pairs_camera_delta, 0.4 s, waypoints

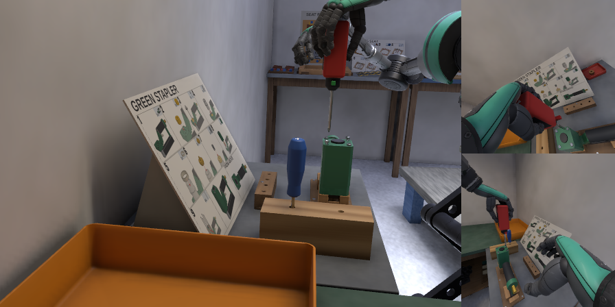R 229 -231 1159, 7 92 -39, -82 -16 -55, 74, tips 15 2 124, 21 91 126, 4 91 126, -13 92 121, -27 90 109. L 202 -200 909, -18 95 26, 98 16 9, 35, tips 5 -19 123, 22 -68 125, 5 -71 127, -13 -66 122, -28 -66 110. Base. Camera 1186, 2 -96 -27

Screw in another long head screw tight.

R: position x=+1 y=+0 z=+0 grip=-1 thumb thumb_x=+0 thumb_y=+0 thumb_z=+0 index index_x=+0 index_y=+0 index_z=+0 middle middle_x=+0 middle_y=+0 middle_z=+0 ring ring_x=+0 ring_y=+0 ring_z=+0 little little_x=-1 little_y=+3 little_z=-1 | L: position x=+1 y=-1 z=-1 rotation rx=+0.1 ry=-5.0 rz=-1.6 grip=-15 thumb thumb_x=+10 thumb_y=-42 thumb_z=-16 index index_x=-1 index_y=+15 index_z=-5 middle middle_x=-1 middle_y=+20 middle_z=-8 ring ring_x=+1 ring_y=+9 ring_z=-3 little little_x=+0 little_y=+0 little_z=+0 | base forward=+0 left=+0 turn_left=+0.0
